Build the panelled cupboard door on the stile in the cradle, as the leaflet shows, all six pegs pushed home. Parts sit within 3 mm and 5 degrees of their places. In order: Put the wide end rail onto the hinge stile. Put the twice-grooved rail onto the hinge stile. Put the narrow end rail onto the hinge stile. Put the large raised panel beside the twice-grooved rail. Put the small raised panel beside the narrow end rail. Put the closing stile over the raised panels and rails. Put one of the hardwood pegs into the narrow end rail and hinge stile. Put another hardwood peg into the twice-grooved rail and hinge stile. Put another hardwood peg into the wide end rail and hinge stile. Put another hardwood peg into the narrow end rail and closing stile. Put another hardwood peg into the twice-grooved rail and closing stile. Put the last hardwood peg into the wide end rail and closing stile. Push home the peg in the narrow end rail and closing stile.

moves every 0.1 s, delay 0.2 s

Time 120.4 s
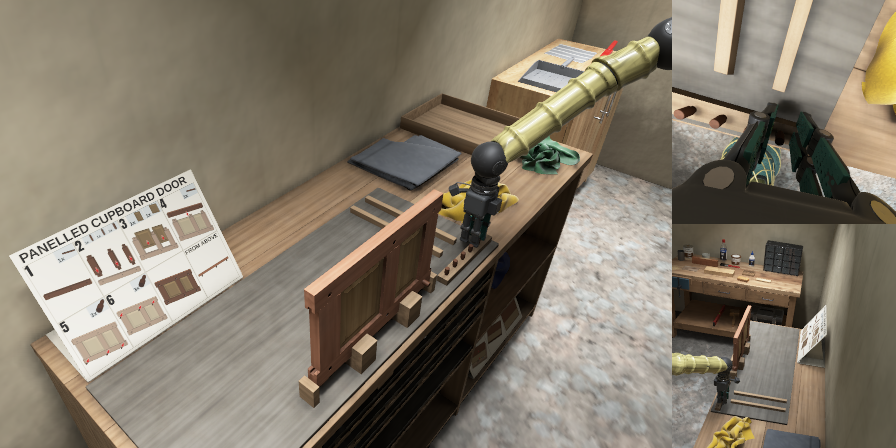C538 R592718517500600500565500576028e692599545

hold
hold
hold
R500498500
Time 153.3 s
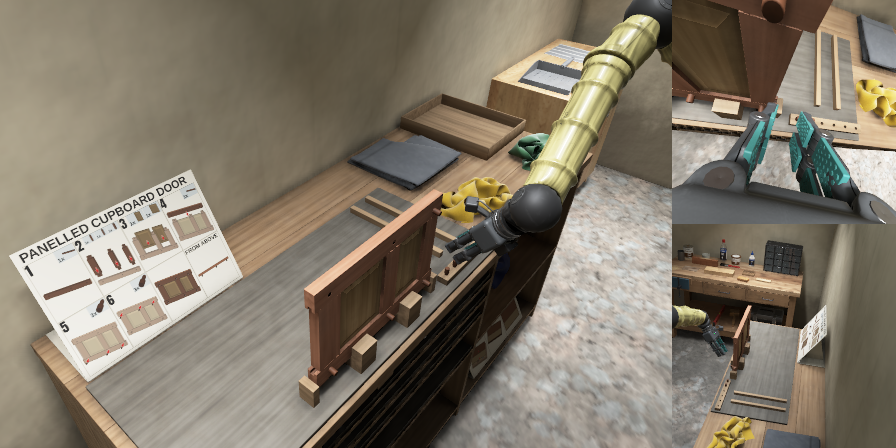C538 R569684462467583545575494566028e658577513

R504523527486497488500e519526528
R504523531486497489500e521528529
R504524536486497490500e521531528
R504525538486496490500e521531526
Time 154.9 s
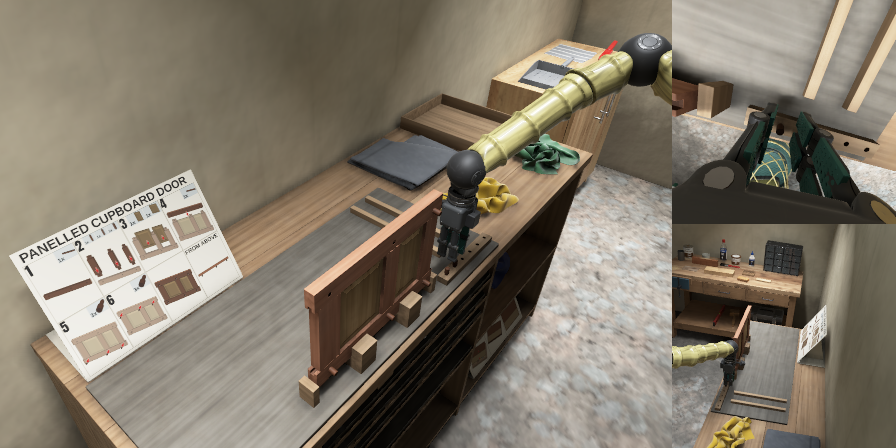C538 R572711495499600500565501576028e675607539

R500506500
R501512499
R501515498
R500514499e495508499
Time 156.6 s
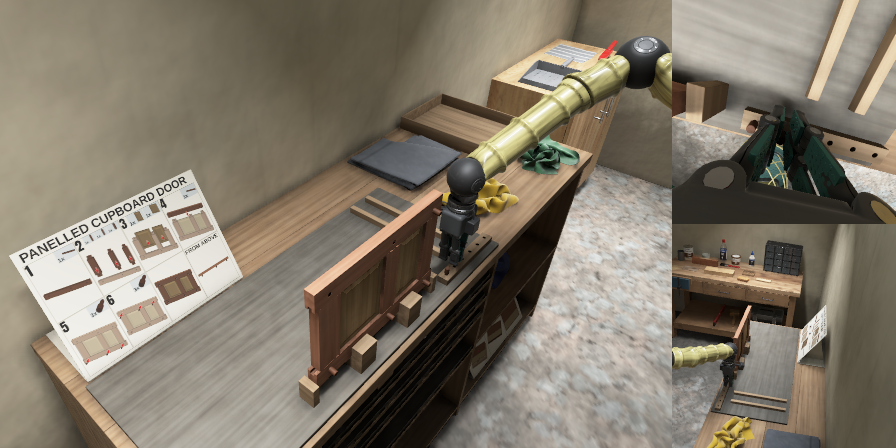C538 R573715494499600501565500576010e674608538

hold
hold
R500499499
R501498498500500501500
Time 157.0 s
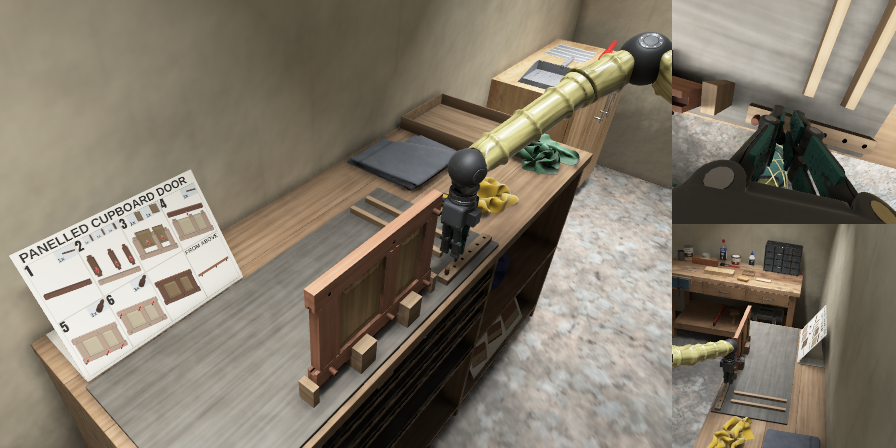C538 R573710494499600500565500576010e675606539

R501493493505500506500
R500488488510500512500
R501485485512500514500e507480498
R502484485512500515500e505483497
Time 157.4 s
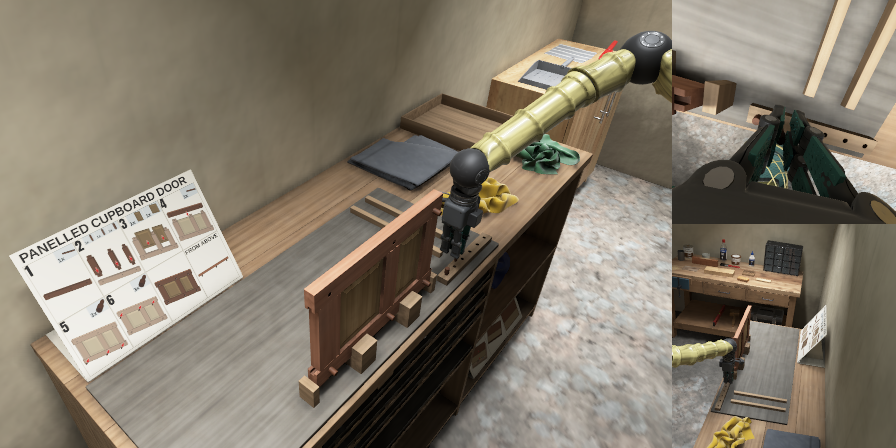C538 R573709493496600503565500576010e676605539

R501484485512500515500e503483496
R500485485511500514500e499485494
R498484482512500514500e494487492
R497482479512499515500
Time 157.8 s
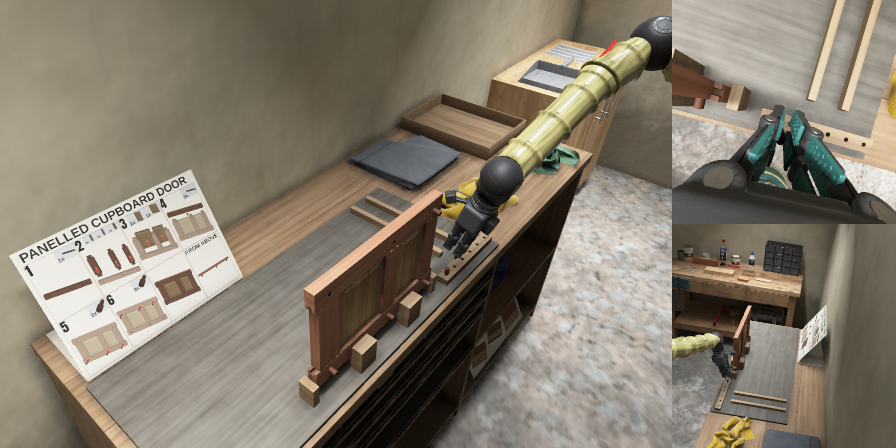C538 R573702487474594520565501576010e678597537

R495481476512499515500
R493481474512499515500
R489480470512499515500
R487478466512498515500e470492476
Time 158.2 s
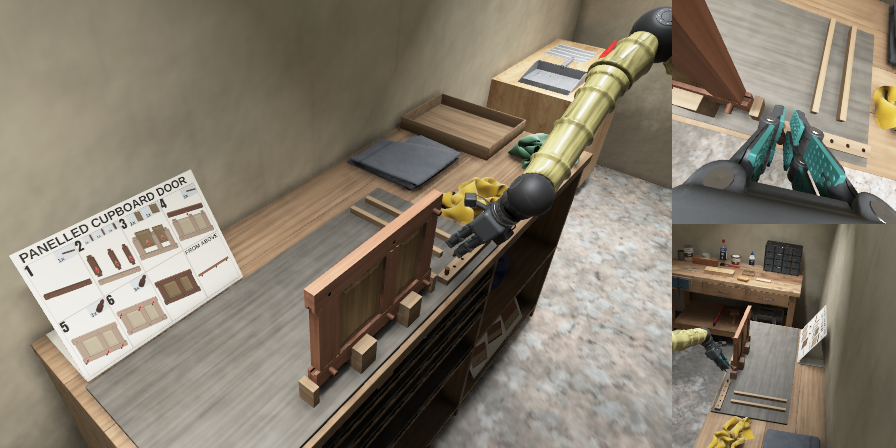C538 R572695478454582535564503577010e675591533

R485477464512498514500e466493471
R484476463513499515500e463492467
R482475462513499515500e461491462
R480475462513500514500e461492458
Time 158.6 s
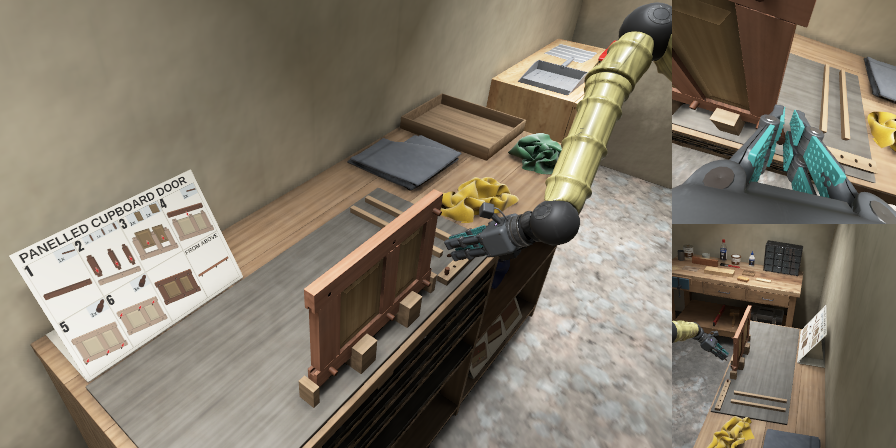C538 R567685464437563546561503579010e662587523

R478474463513501514500
R477474464513502514500
R476473465513502514500
R474473465513503514500e466497448
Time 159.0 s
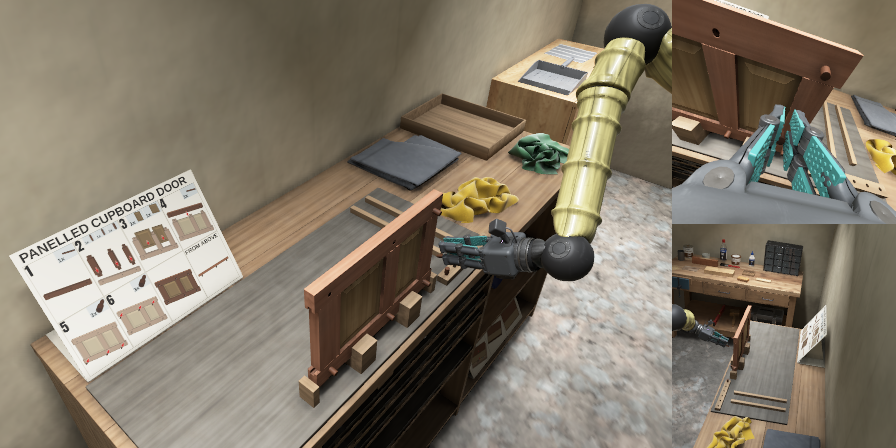C538 R559675448426538555560502580010e646583505

R474474467513504514500e470498451
R475477471511504512500e475498452
R479484484508502508500e485492459
R483490497505501505500e494485469
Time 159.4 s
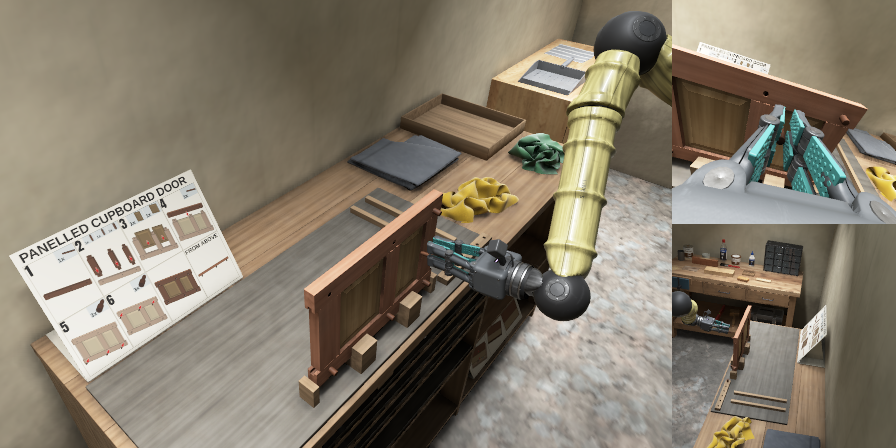C538 R549663433423512563563500577010e633581483

R488495505e500485480
R491498506e501488487
R495500504e502490490
R498500502e502490490
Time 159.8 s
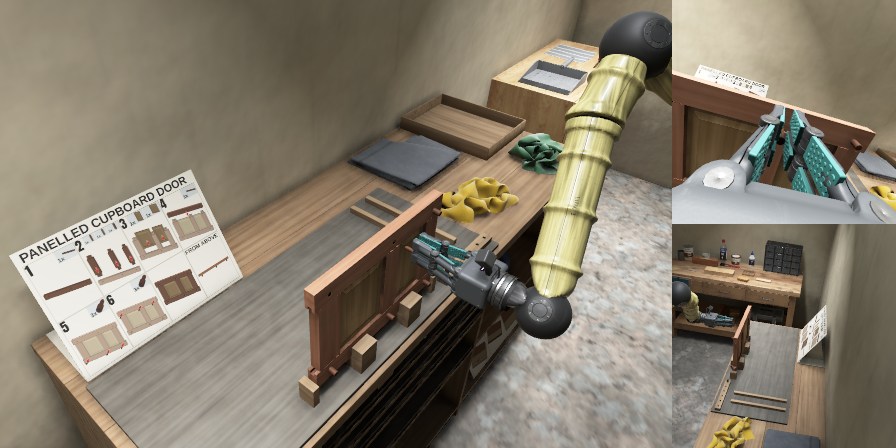C538 R541658429424500565565500576010e629576469

R500500501e501491489
Re501491489
hold
hold
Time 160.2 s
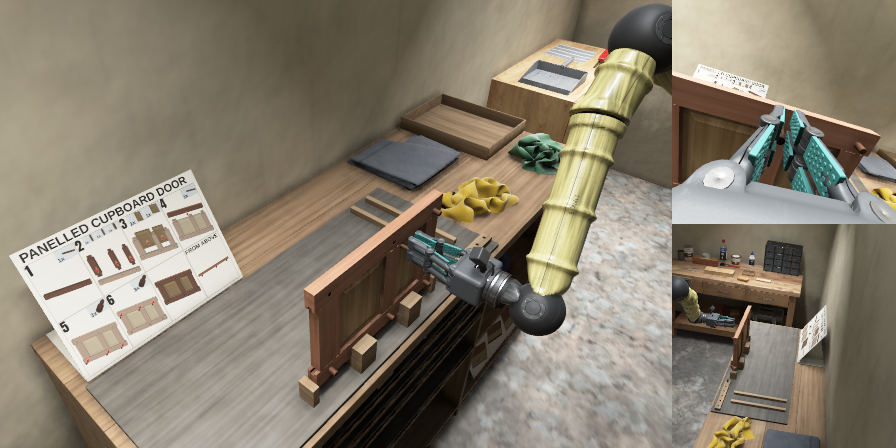C538 R539658431424500565565500576010e629572464

hold
hold
hold
R497499501e501496495
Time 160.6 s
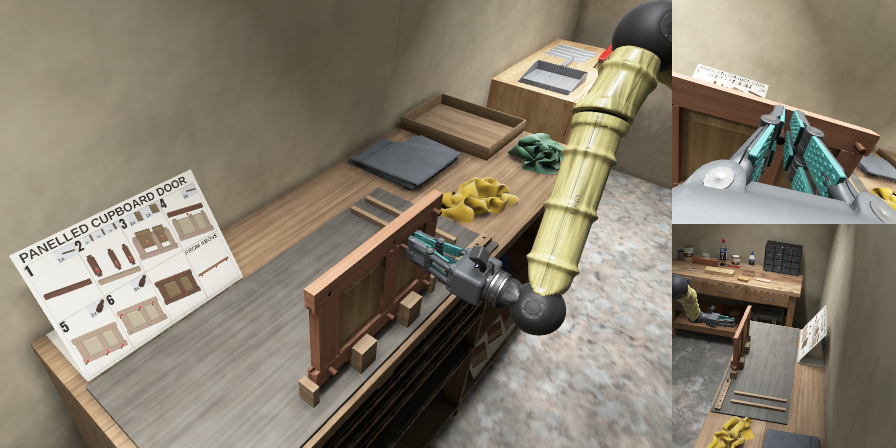C538 R539658431424500565565500576010e630571463

R495499504e501493490
R494499504e502492489
R494499505e502493491
R493500506e501496496
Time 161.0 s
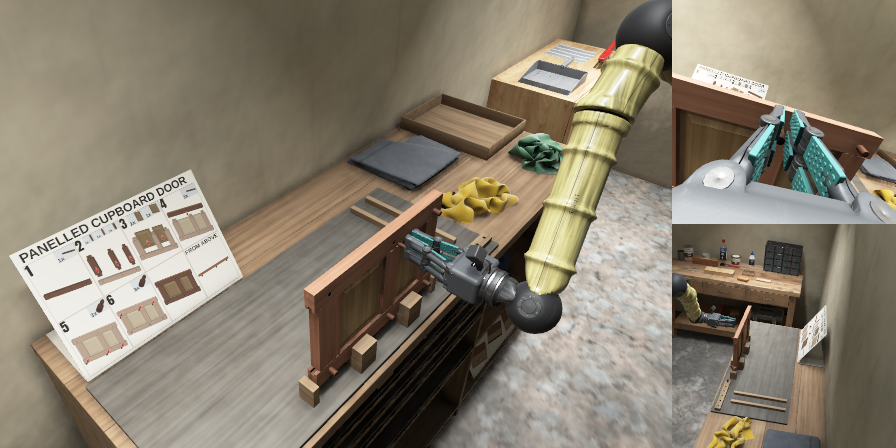C538 R538658432424500565565500576010e630569461

R491500507
R491500508
R491500508
hold
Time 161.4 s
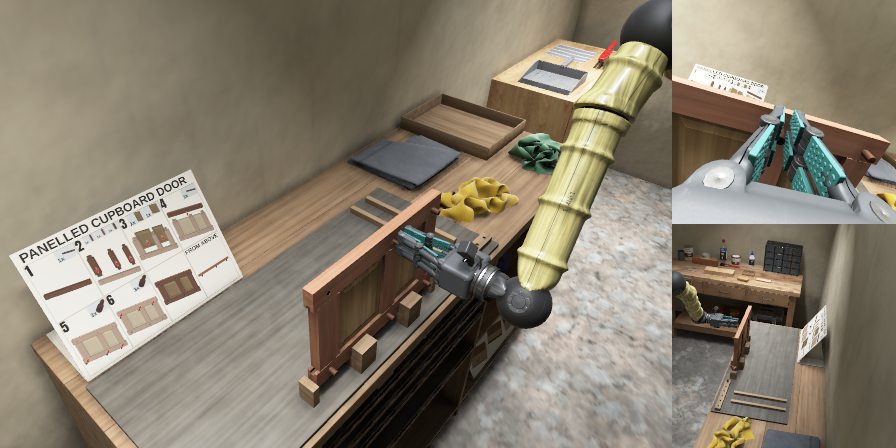C538 R534658435424500565565500576010e630568459

hold
hold
R500499500
hold
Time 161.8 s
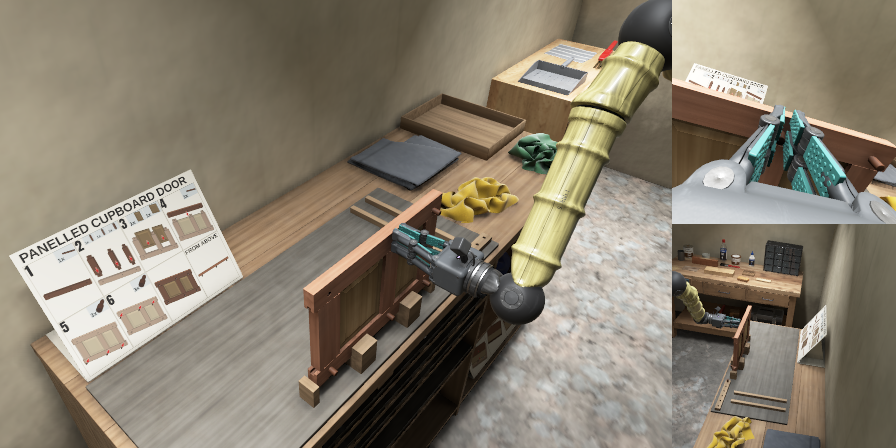C538 R533658436424500565565500576010e630568459

R499499500
R499499500
R499500501
R498500501
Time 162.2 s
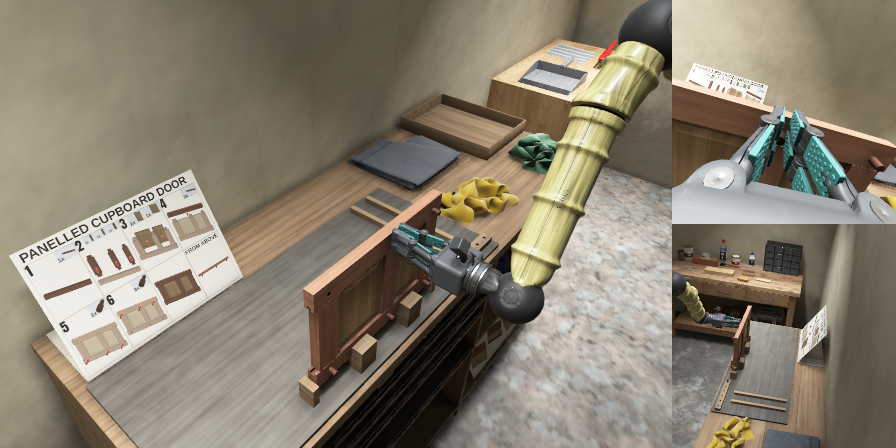C538 R532658437424501565565500576010e630568460

R498500501
R499500501
R497500503
R495500505
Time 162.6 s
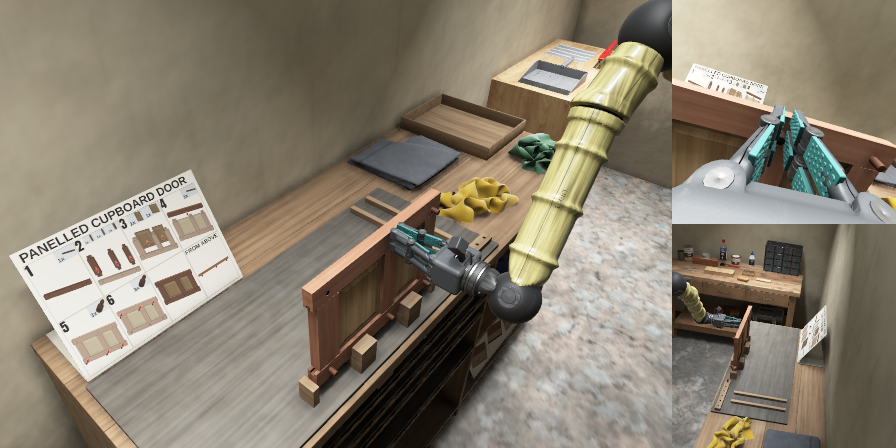C538 R532658437424500565565500576010e630568460

R496500504
hold
R500500500
R501500499
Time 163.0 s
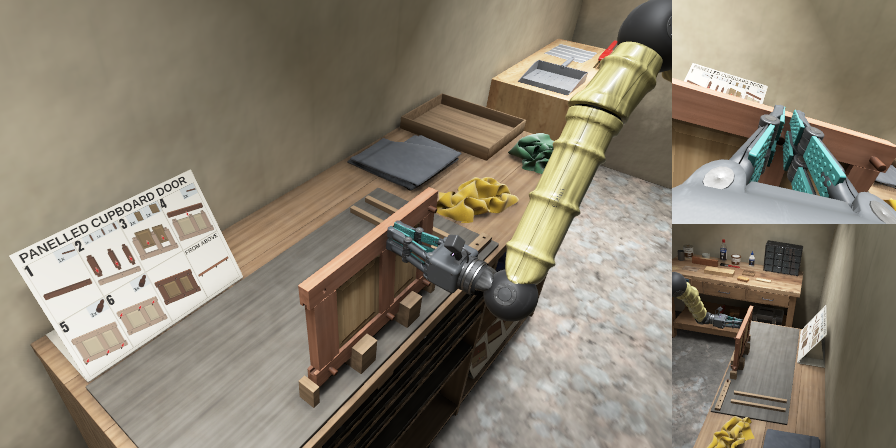C538 R530658438424500565565500576010e630569460

R503500498
R504500497
R503500497
hold
hold
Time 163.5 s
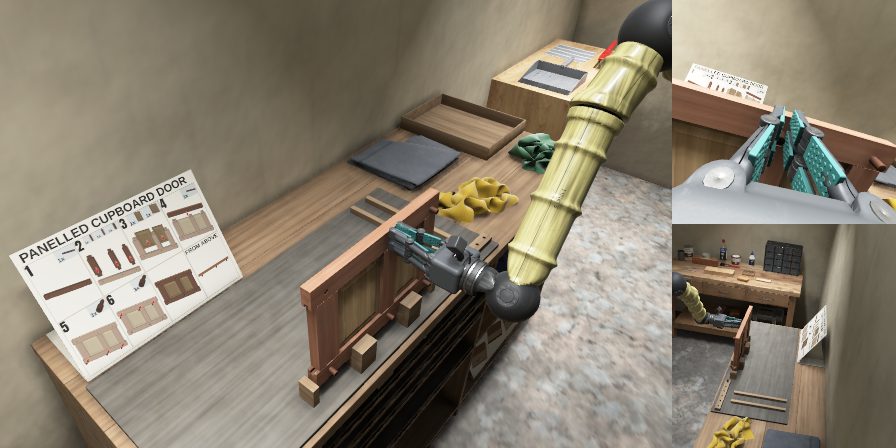C538 R531658438424500565565500576010e630568460

R500499500500500500517
hold
hold
hold
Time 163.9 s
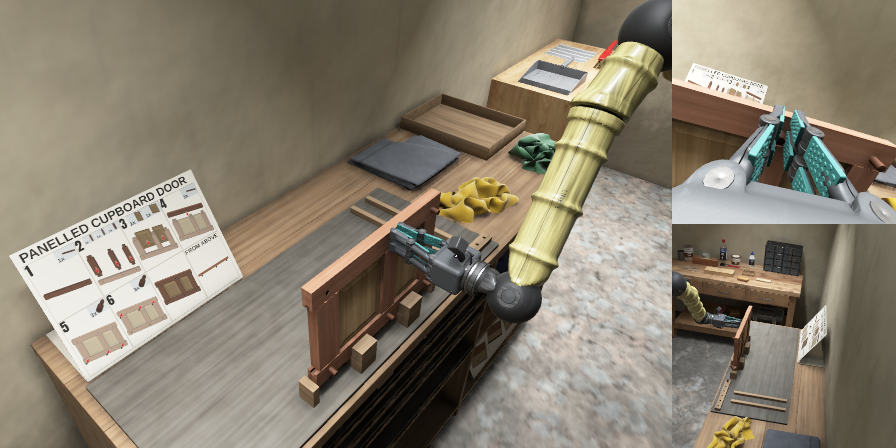C538 R532658437424500565565500576017e630568459

hold
hold
R513500489499500500500
R526500481498500498500
R528501487495501495500e508492509
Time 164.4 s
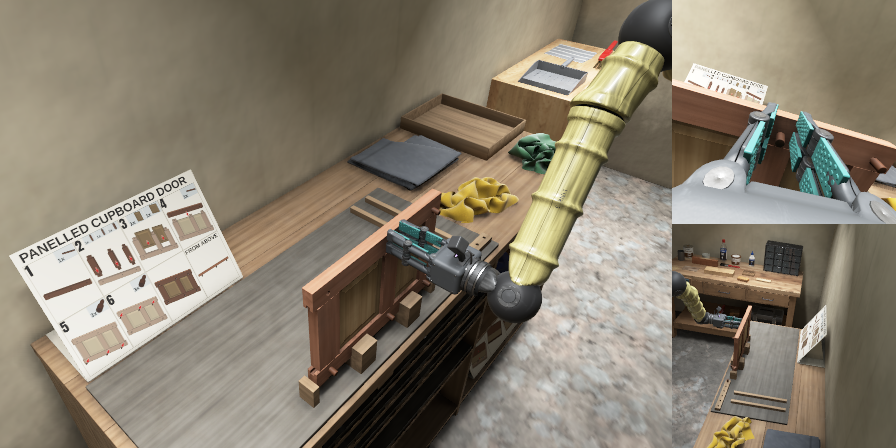C538 R532658437424500565565500576028e630568459

R523502501491503491500
R518504511488504488500
R516504515486504487500
R517503515486504487500
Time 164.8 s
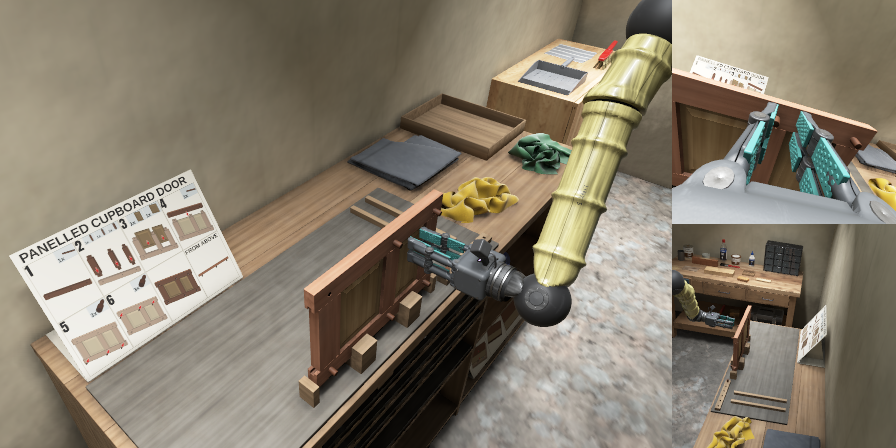C538 R542659433425511566566501575028e633565463

R517503515486504487500
R517506516486503487500e522500539
R518508519486503487500e523503541
R520511522486502487500e524505542
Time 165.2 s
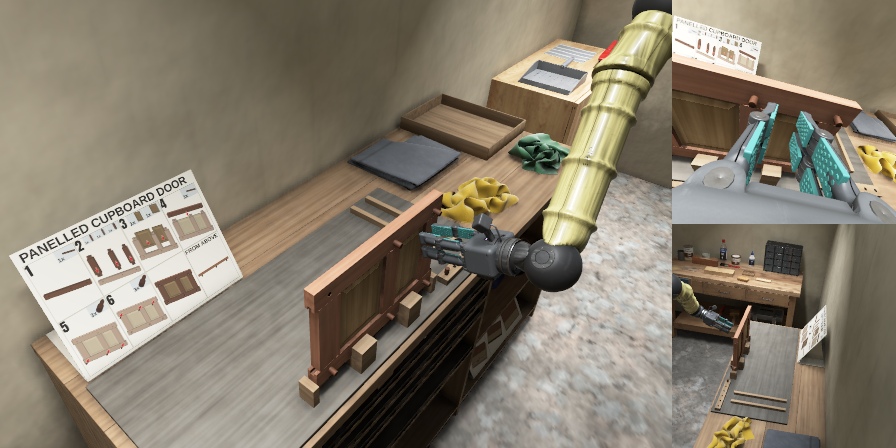C538 R549661439434538565571502571028e642562478

R522513525486501487500e527507544
R523517527486501487500e529511546
R524520530486500487500e530515546
R525522534486499486500e534518548
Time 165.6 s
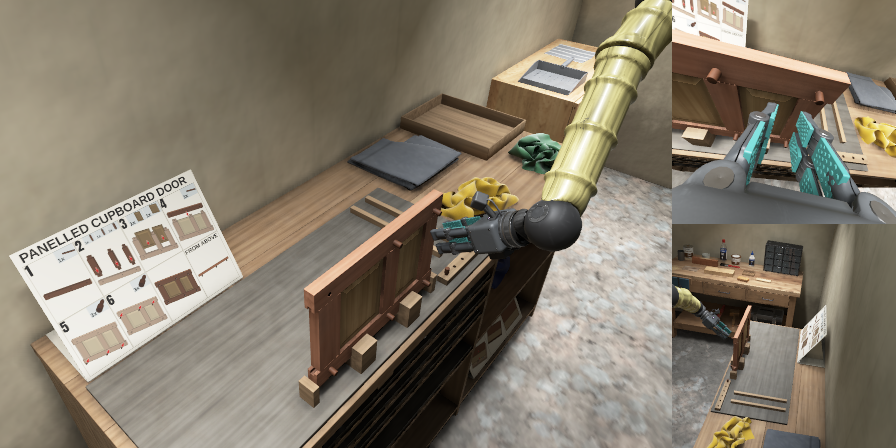C538 R558665449445562556573502568028e652564496

R526524535485499487500e535521547
R523527534485499487500e533524543
R517529532486498487500e527527537
R509532530487497486500e519530530
